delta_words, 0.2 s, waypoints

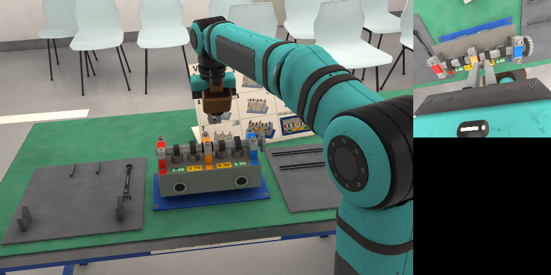R -2 497 890, 0 100 0, 100 0 10, 12. Camera 1500, -3 53 85, 100 5 0

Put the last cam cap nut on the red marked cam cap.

R left 73 up 5 near 25 ccw 10 close 12
